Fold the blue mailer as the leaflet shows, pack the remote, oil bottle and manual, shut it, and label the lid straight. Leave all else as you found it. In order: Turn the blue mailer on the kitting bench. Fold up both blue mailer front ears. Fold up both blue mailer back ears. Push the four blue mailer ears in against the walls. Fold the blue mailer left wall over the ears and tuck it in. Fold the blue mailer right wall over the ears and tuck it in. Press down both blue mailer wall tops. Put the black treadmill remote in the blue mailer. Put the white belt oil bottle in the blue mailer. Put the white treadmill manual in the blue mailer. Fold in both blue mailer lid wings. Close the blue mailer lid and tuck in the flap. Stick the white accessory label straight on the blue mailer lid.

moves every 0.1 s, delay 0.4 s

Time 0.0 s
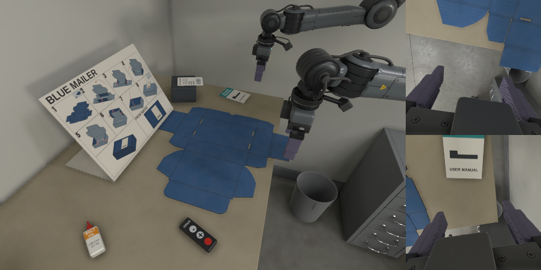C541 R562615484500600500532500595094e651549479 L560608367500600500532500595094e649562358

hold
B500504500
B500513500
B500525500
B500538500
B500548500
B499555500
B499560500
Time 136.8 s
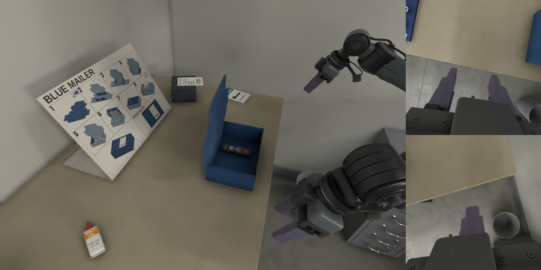C541 R607613449463591520547500588000e695596391 L539614316460591514535501594054e641596284

B487536425
B488536425
B488535426
B488534428
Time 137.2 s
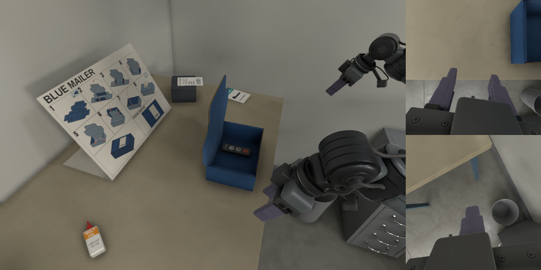C541 R627613445467591527564500577000e702596368 L534614327463591521552501585054e626596275

B489532433
B490529439
B491525447
B492520456
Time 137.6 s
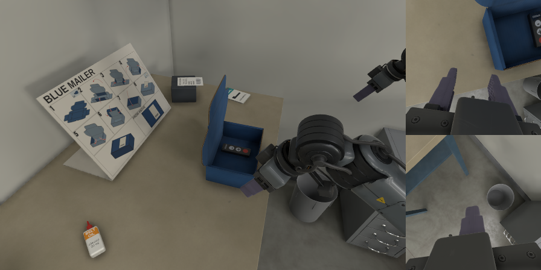C541 R648613435475591534580500561000e704596343 L531614342469591529570501571054e608596270

B493516466
B495511476
B498506487
hold
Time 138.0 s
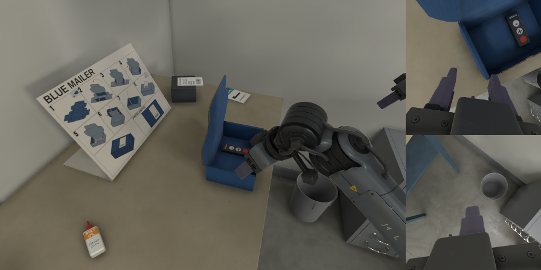C541 R663613423481591538589500545000e701596324 L530614353475591534582501557054e595596269

hold
hold
hold
hold
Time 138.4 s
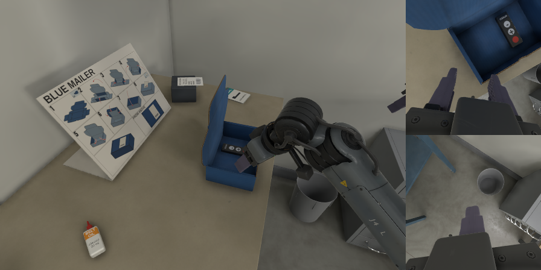C541 R665613421483591539591500542000e700596319 L531613356476591535584501554054e591596269

hold
L485503482497499499500
L470506463494498499500
L465507457494497499500
L464507456494497499500
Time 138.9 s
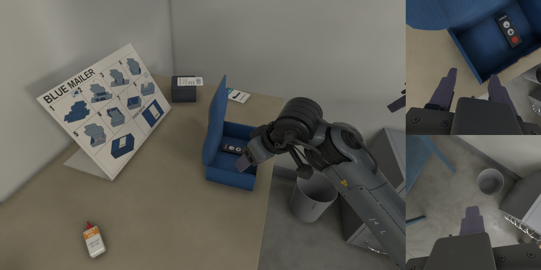C541 R665613421483591539591499542000e701596319 L531613356476591535584501554054e591596269

L463508458493497498500
L460508462493497498500
L455507468495498498500
L452508475496499498500
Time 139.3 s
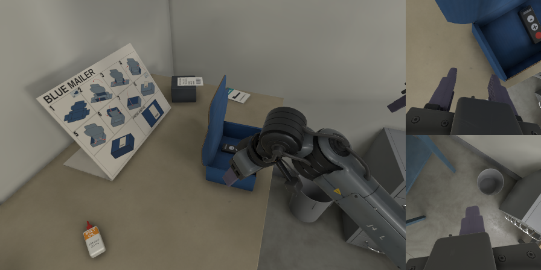C541 R665613421483591539591499542000e700596319 L518616341477593528582503557054e596596274

L450509484496499498500
L447509489497499498500
L446508491498500498500
L447508492498500497500
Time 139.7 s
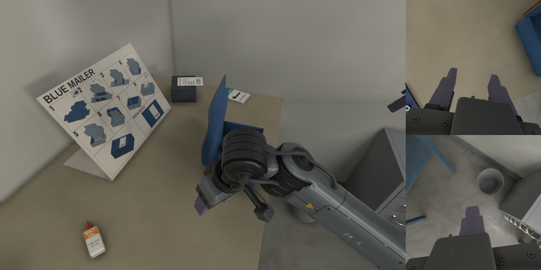C541 R665613421483591539591500542000e700596319 L500620325480596519581505559054e586597282

L447509492498500497500
L447509492498500498500
L447508493498500498500
L447508493498500498500
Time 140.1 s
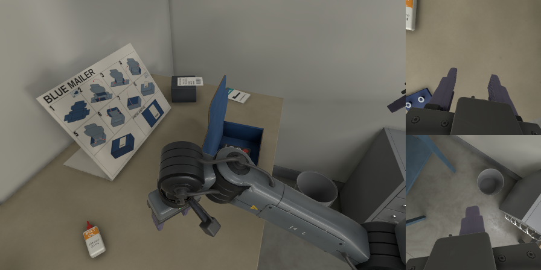C541 R665613421483591539591499542000e700596319 L474624319485598515581503559054e566594292

L446508492498500498500
L450508493498500498500
L469504495
L490501498
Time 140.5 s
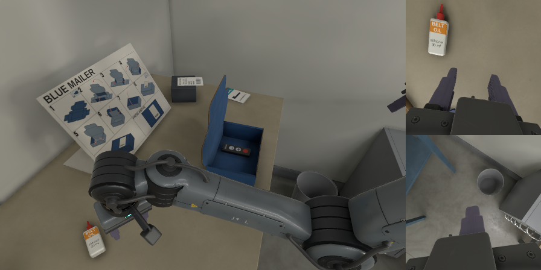C541 R665613421483591539591499542000e700596319 L454628316489599513581501559054e545584298

hold
hold
L496510504500500500500
L495519507500501500500
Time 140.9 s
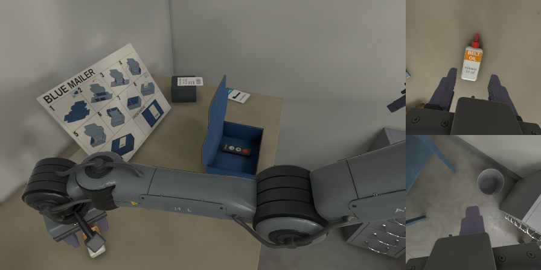C541 R665613421482591539591500542000e700596319 L436630314492599511581500559054e531573299

L497519506
L499515503500501500500
L500512500
L500512500
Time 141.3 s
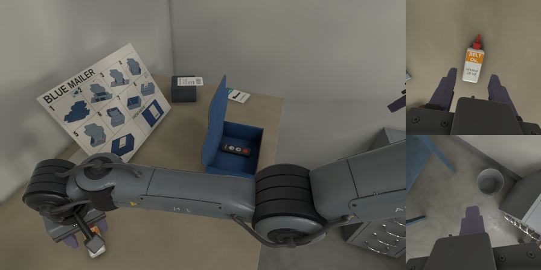C541 R665613421483591539591500542000e700596319 L436634315492599511581500559054e529571300

L500512500
L500511500
L499506500
L500502500
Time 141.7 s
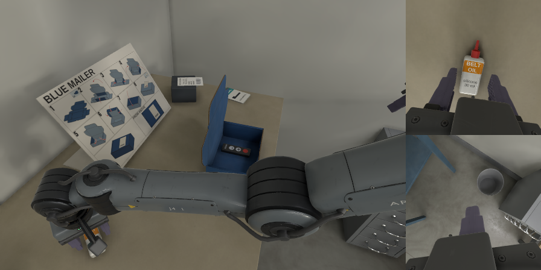C541 R665613421483591539591499542000e701596319 L436640316492599511582500558054e528570300

hold
hold
hold
hold
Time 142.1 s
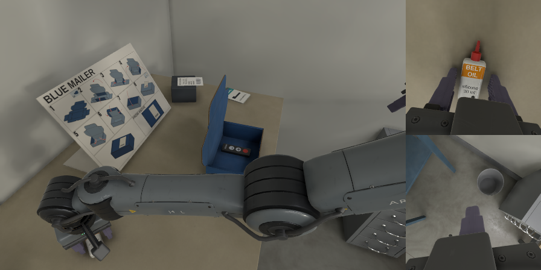C541 R665613421483591539591499542000e701596319 L435644316492599511582500558054e527569300

L499500499
hold
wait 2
L500500500500500500497
hold
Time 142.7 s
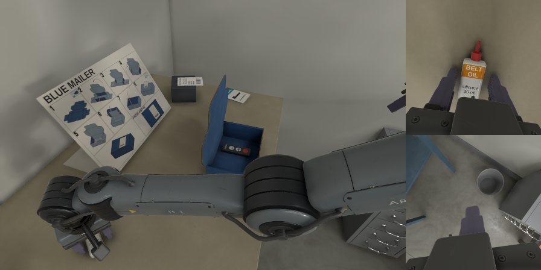C541 R665613421483591539591499542000e701596319 L435644316492599511582500558054e527569300

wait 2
L500500500500500500497
hold
L500500500500500500497
hold
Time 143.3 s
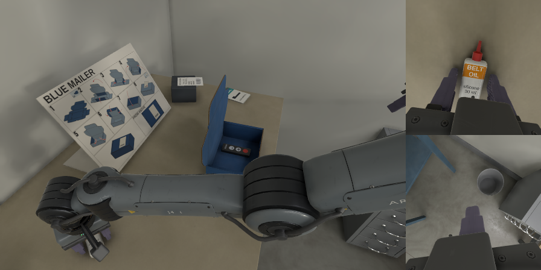C541 R665613421483591539591499542000e701596319 L435644316492599511582500558051e527569300

L500500500500500500497
hold
L500500500500500500497
hold
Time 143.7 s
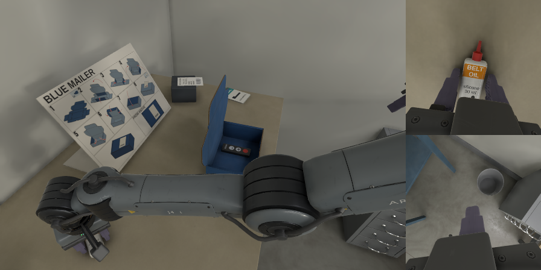C541 R665613421483591539591499542000e701596319 L435644316492599511582500558045e527569300

L500500500500500500497
hold
L500500500500500500497
hold
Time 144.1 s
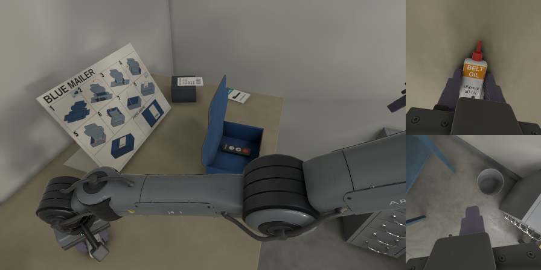C541 R665613421483591539591499542000e701596319 L435644316492599511582500558039e527569300

L500500500500500500497
hold
L501498500
L503486499
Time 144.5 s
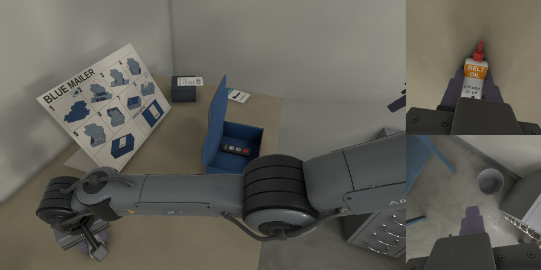C541 R665613421483591539591499542000e701596319 L435644316492599511582500558034e527569300

L507474499
L515471499500498500500
L524474500501495501500
L538482502502492501500
L549489504502489501500
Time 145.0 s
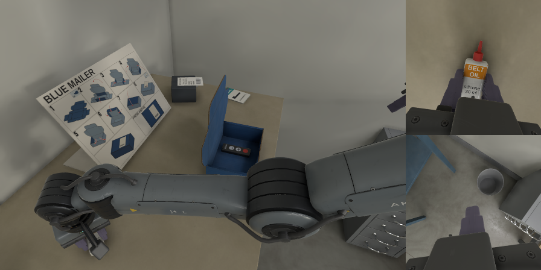C541 R665613421483591539591499542000e701596319 L437638315492599511582500558033e530572300

L553492505502487501500
L552493505502487501500
L551493505503487502500e541519478
L552493505503488502500e539515473
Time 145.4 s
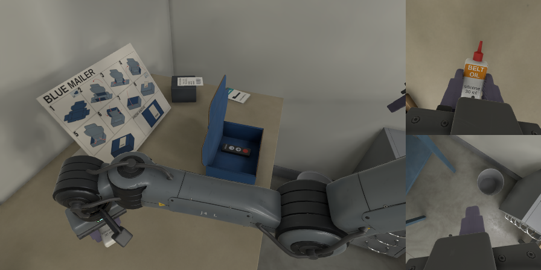C541 R665613421483591539591499542000e701596320 L452629316488599512574501567033e547585297

L553493505502488501500e538511468
L553493505502487501500e534507464
L552492504502487501500e530504459
L552492505502487501500e524499455
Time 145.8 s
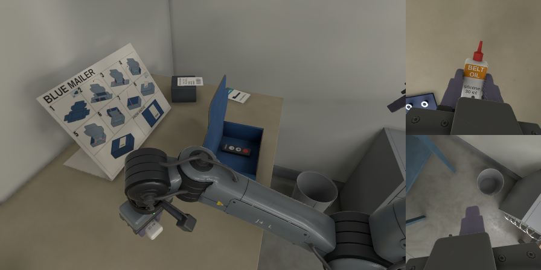C541 R665613421483591539591499542000e701596320 L475625319482597513560500580033e566594288

L551493507502488501500e514493452
L549493510502488501500e502488451
L544495521502490500500e482487462
L536498534501493498500e465489481
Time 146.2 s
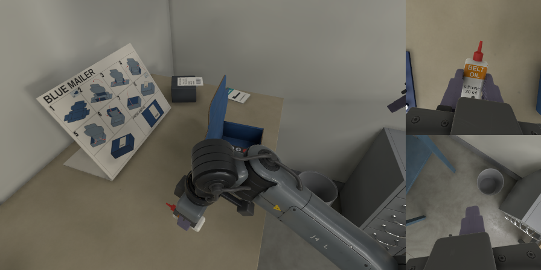C541 R665613421483591539591499542000e701596320 L499622321477597512543499590033e580596270

L525500544499496497500e460495507
L516502550498498496500
L513504552498499496500
L512503553498500496500
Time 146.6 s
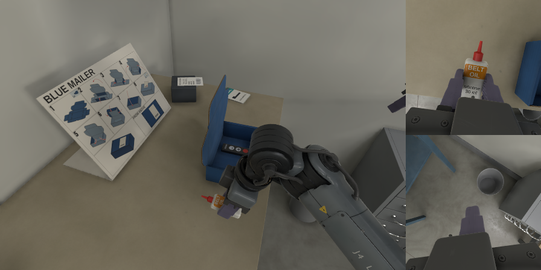C541 R665613421483591539591499542000e701596319 L518619330475596511529497596033e573590253

L511503552498501496500
L510503552498500496500
L511503552499500496500
L510502549499500497500
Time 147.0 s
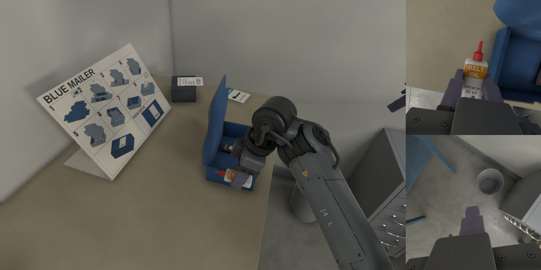C541 R665613421483591539591499542000e701596320 L525621353480598507528499596033e560591269

L507501530499500498500
hold
hold
hold
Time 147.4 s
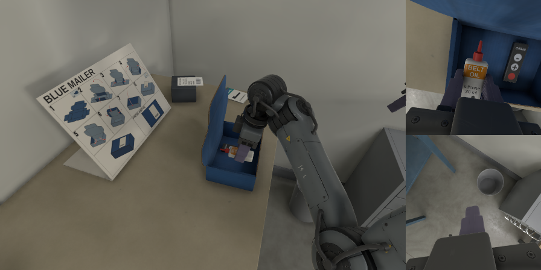C541 R665613421483591539591499542000e701596319 L529622376486599504528500596033e558591292

L495513501
L491526502
L494531500
L498531500
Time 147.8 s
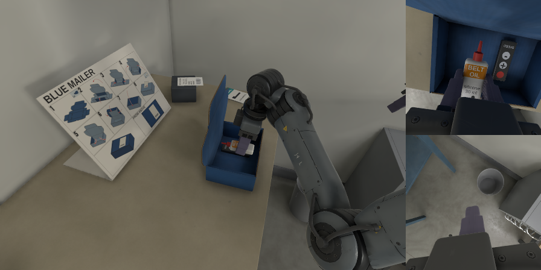C541 R665613421483591539591499542000e701596319 L530622378486599504528500596033e559591294

L499529500
L500524500
L500517500
L500512500
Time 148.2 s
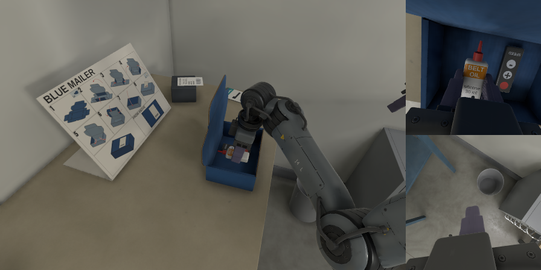C541 R665613421483591539591499542000e701596319 L527635378487599504528500596033e565593295

hold
L500501500
hold
hold
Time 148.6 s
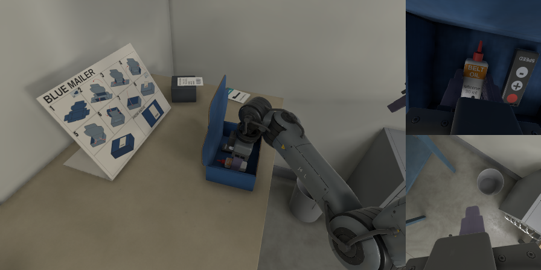C541 R665613421483591539591499542000e701596319 L527643378487599504528500596033e570594296

L500501500500500500518
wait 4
L500500500
L500490500
L500471500
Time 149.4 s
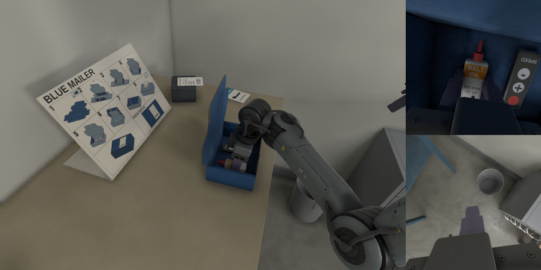C541 R665613421483591539591499542000e701596319 L527644378487599504528500596049e570594296

L499459500
L499456500500501500500
L503463498501505501500
L509475494502511503500
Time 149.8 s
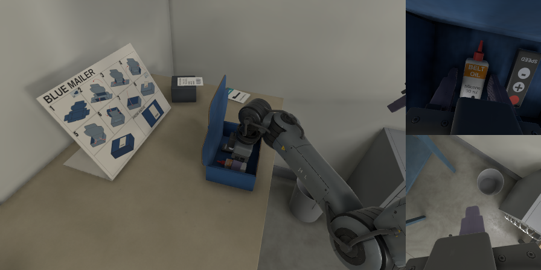C541 R665613421483591539591499542000e701596319 L528640378487599504528500596051e567594295

L512484491504515505500
L513489491504517505500
L512491492504517505500
L512492492504517506500e505502478
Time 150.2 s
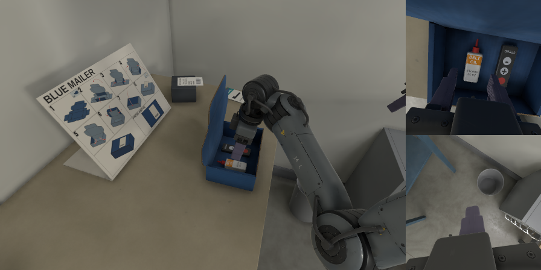C541 R665613421483591539591500542000e700596319 L528623378485599506533499594051e560592292

L512492491504517506500e507501477
L512491491504517505500e512502479
L513491492504517505500
L513492492504517505500
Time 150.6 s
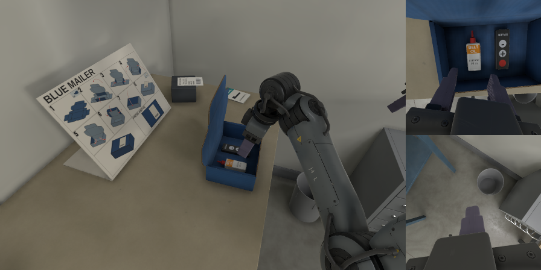C541 R665613421483591539591500542000e700596319 L534618374480597517556497583051e563593282

L509494493503513504500
L504497497502506502500
hold
hold
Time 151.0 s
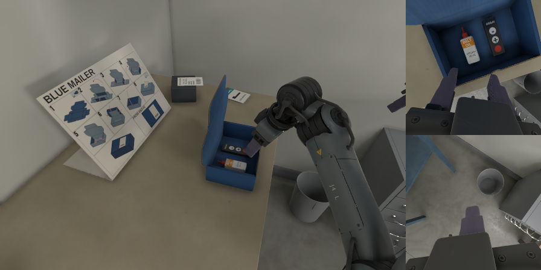C541 R665613421483591539591500542000e700596319 L540614370478593528576498564051e569594272

hold
hold
hold
hold
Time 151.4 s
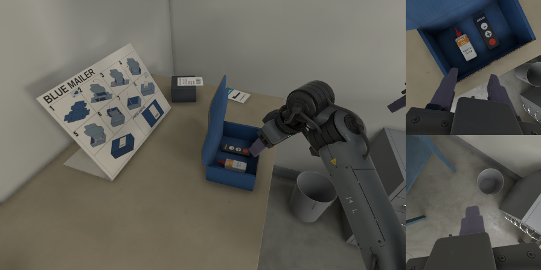C541 R665613421483591539591499542000e701596319 L541612369478592533582499558051e572595270

L501501501
hold
L500500500
hold
B500500501
B501498506
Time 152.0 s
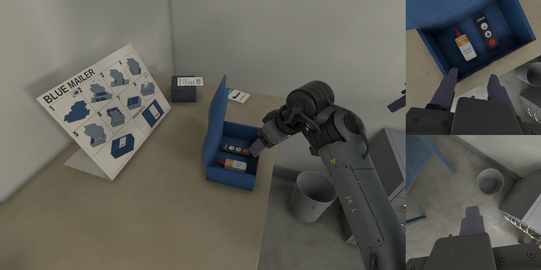C541 R665613421483591539591499542000e701596319 L541613369478592533582499558051e572595271

B503494514
B504489525
B506485535
B508481544
B509478553
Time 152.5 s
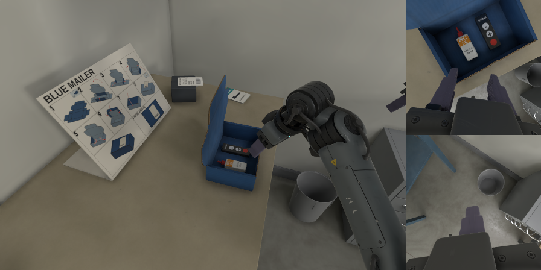C541 R663613422482591538590500544000e701596321 L540613367477592532580499559051e573595270

B511475560
B512473566
B513471571
B514469575
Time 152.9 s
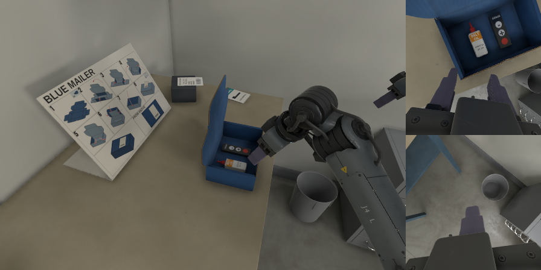C541 R651613431476591535582499557000e703596335 L538613357473592528570499571051e584595267

B514468577
B514468578
B515469577
B515469575
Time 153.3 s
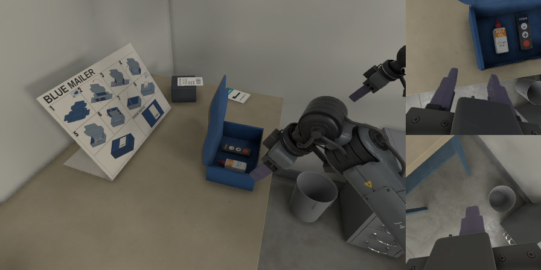C541 R633613439470591530569499572000e703596357 L537613345468592522555499583051e601595265

B513471571
B512473567
L500500499499500500500 B511475560
B510478554
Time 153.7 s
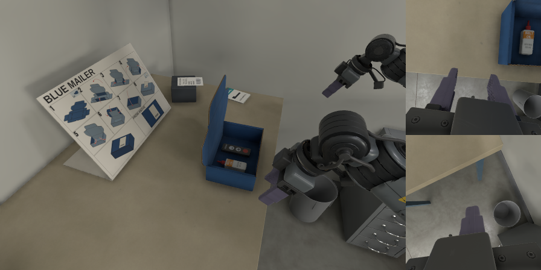C541 R610613444464591522550499587000e698596381 L539613330463592514534499594051e620595267

B508481545
B506485536
B504489526
B502493517
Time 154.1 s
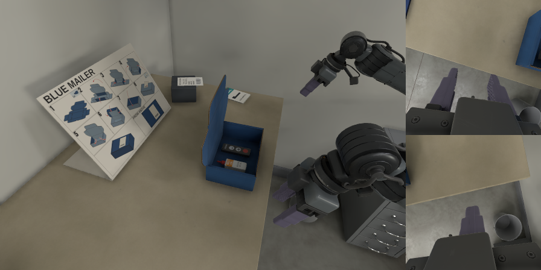C541 R591613444460591514533499595000e689596399 L543613318461592507515499599051e634594271

hold
hold
hold
L500500500
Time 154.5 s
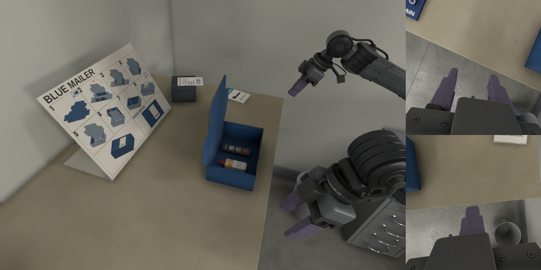C541 R582613442459591511524499597000e684596406 L546613313461592503506499600051e641594274

hold
hold
hold
R487506515498503496540
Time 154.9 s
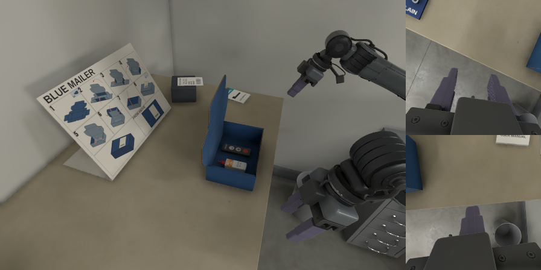C541 R583613442459591511524499597000e684596406 L546613313461592503506500600051e641594274

R473512531497505492540
R466512537497506492540
R469512536496507492540
R472513534496507491540
R470513535497506491540
